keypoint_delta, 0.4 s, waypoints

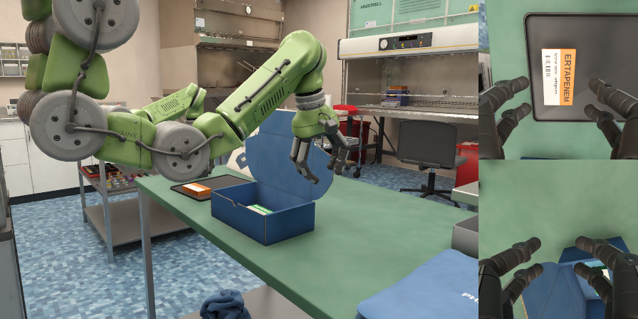R 180 197 778, 23 96 16, -94 26 -23, 39, tips 18 -27 147, 18 28 146, -18 27 147, -18 -28 147. L -153 306 1226, 0 100 0, 78 0 63, 68, tips 19 42 146, 18 -42 146, -18 -42 147, -18 42 146. Base. Camera 383, 0 21 98, 100 1 0

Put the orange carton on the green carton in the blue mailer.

R500500500504499502496501500t500500500i500500500m500500500r500499500 L499528501493501494508501506t500497500i500504500m500504500r500496500 B500500500
